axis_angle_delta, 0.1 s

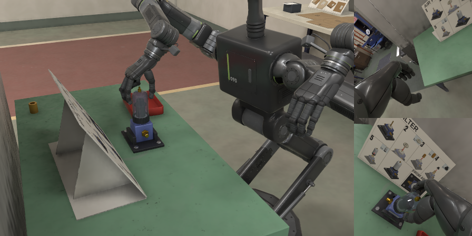R 497 -68 162, -1 0 -100, 99 -11 -1, 63, tips 16 8 125, 23 86 125, 6 86 125, -9 40 60, -21 40 55. L 350 458 242, 0 0 -100, -100 0 0, 52, tips 15 -13 124, 21 -80 125, 4 -80 125, -12 -81 122, -28 -83 109. Base. Camera 1033 918 652, -51 -73 -45, -82 57 0

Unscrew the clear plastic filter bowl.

right position: 0.1 0.0 0.0; rotation: -0.02 -0.01 -1.00 32.0; gripper: 6.3; thumb: 0.0 0.0 0.0; index: 0.0 0.1 0.0; middle: 0.0 0.0 0.0; ring: -0.1 -0.1 0.4; little: 0.0 -0.1 0.4
left position: 0.0 0.0 0.0; rotation: 0.96 0.22 -0.19 0.1; gripper: 5.2; thumb: 0.1 0.0 0.0; index: 0.0 0.0 0.0; middle: 0.0 0.0 0.0; ring: 0.0 0.1 0.0
base: 0.0 0.0 0.0
